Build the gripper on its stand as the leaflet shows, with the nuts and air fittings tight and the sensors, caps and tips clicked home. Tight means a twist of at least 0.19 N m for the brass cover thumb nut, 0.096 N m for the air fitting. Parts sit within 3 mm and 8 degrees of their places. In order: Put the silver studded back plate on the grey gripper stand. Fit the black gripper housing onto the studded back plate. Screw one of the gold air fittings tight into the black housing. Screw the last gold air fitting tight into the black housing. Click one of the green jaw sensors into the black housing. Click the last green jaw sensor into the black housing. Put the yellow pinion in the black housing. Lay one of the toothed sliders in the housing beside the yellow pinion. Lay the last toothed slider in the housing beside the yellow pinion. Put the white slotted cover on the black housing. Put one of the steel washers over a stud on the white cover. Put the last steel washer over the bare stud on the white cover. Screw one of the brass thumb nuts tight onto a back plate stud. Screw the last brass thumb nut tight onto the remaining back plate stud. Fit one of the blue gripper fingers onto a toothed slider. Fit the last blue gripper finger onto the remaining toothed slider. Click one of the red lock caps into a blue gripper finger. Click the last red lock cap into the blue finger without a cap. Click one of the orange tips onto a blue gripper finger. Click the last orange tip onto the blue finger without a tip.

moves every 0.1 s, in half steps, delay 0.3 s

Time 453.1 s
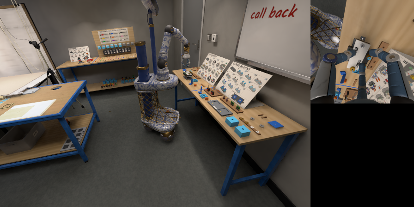C532 R589635679500600500599500511039t500473646i524514647m477513647e533527639

R500490500500400500500e500498493
R500492500500400500500e499498494
R500492500499402498500
R500492500499410498500
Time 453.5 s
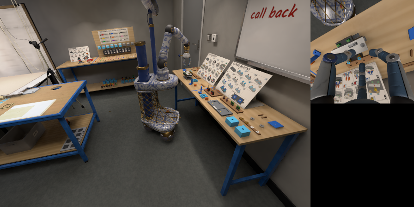C532 R589633679500600500564500577039t500473646i524514647m477513647e534527636

R500492500500430500500
R500494500500454500500
R500498500500476500500
hold
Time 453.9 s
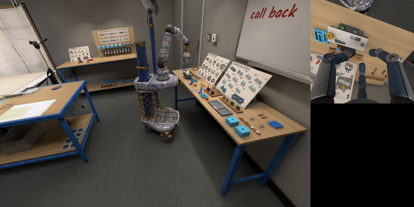C532 R589632679500600500499500600039t500473646i524514647m477513647e534527635

hold
hold
hold
hold
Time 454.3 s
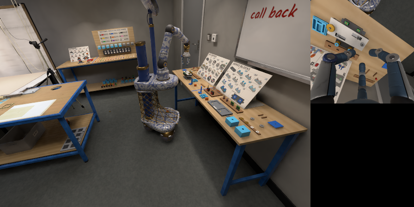C532 R589631679500600500483500599039t500473646i524514647m477513647e535527634

hold
B499500500
B494500500
B484501500
B473502500
B463502500
B454502500
B447503500
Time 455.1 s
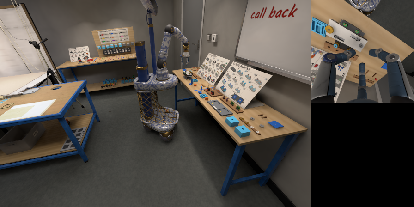C532 R586631680500600500484500599039t500473646i524514647m477513647e532527635

B441504500
B437504500
B434504500
B434503500
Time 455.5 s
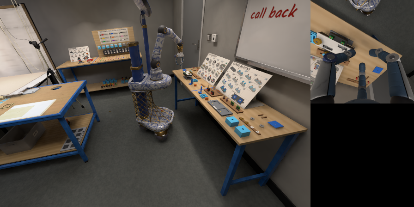C532 R567631685500600500484500599039t500473646i524514647m477513647e513527640

B435503500
B439504500
B444504500
R502500499 B451503500
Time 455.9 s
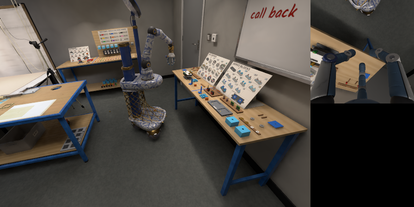C532 R540631693500600500484500599039t500473646i524514647m477513647e485527648

B460502500
B470501500
B480501500
B490501500
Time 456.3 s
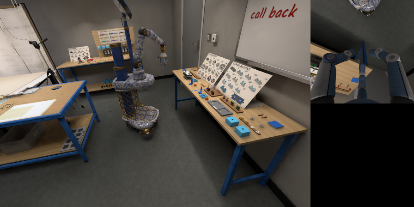C532 R516631699500600500484500599039t500473646i524514647m477513647e461527654

B498501502
B501501506
B502503511
B503505516
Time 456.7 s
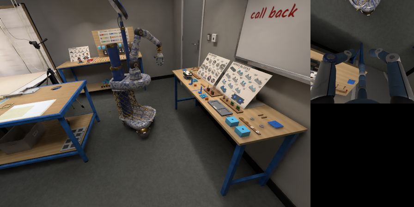C532 R506631702500600500484500599039t500473646i524514647m477513647e452527657

B504506521
B504507526
B505509531
B506511536
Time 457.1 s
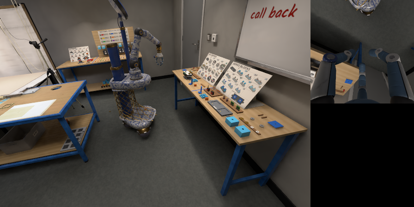C532 R506631706500600500480500598039t500473646i524514647m477513647e453527659

B506512541
B506513545
B507514549
B508515553
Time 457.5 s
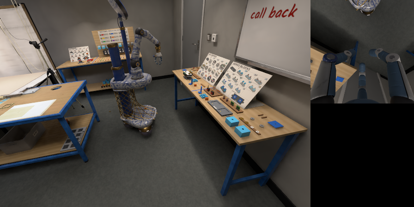C532 R502631718500600500471500596039t500473646i524514647m477513647e454527666

B508517557
B508518561
B509519565
B510520568
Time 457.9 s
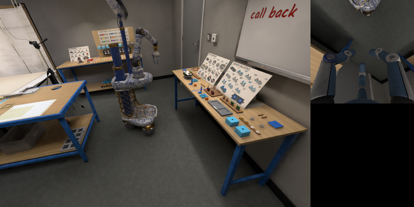C532 R494631736500600500457500590039t500473646i524514647m477513647e453527678

B510521571
B510521573
B510522575
B511523578
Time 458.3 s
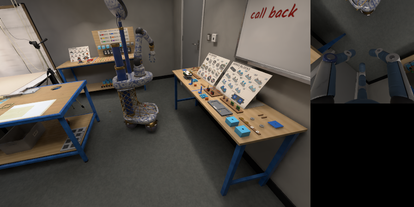C532 R479631757500600500440500580039t500473646i524514647m477513647e451527693

B511524581
B511524582
B511525583
B511525584
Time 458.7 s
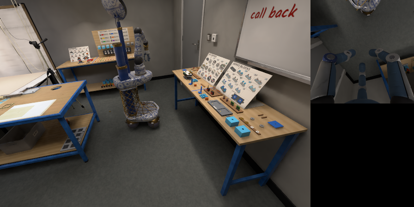C532 R456631778500600500424500564039t500473646i524514647m477513647e444527709

B511525585
B512525585
B512525585
B511525585
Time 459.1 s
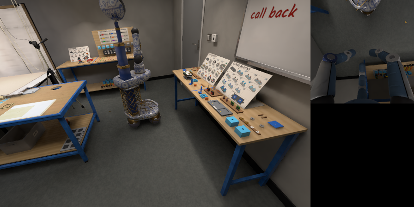C532 R426631795500600500410500543039t500473646i524514647m477513647e432527724

B511525585
B511525584
B511524582
B511524581
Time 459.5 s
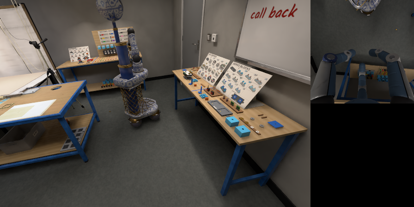C532 R392631803500600500402500518039t500473646i524514647m477513647e416527737

B511524580
B511523578
B510522575
B510521572
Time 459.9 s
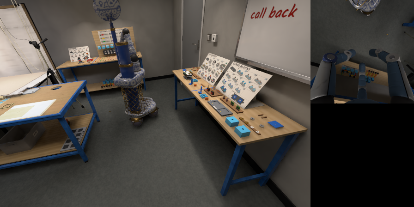C532 R358631803500600500400500493039t500473646i524514647m477513647e398527744

B510520570
B509520567
B509519563
B508517560
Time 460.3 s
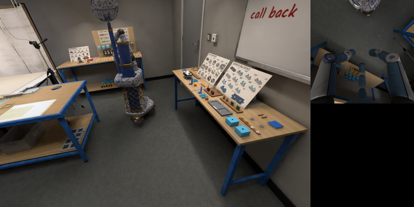C532 R328631795500600500405500470039t500473646i524514647m477513647e381527747

B508516556
B508515552
B507514548
B506513544
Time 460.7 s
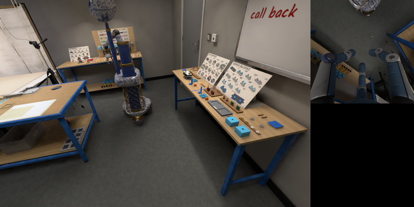C532 R305631783500600500413500452039t500473646i524514647m477513647e366527746

B506512539
B505510534
B504508530
B504507525
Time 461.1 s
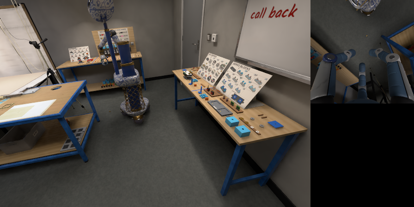C532 R289631771500600500421500439039t500473646i524514647m477513647e354527744

B503506520
B502504515
B501503510
hold
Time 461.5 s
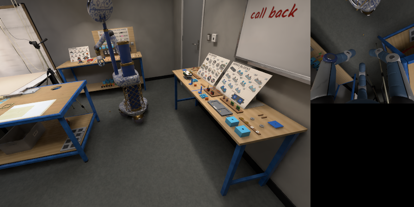C532 R280631762500600500427500432039t500473646i524514647m477513647e348527741

hold
hold
hold
R500504500
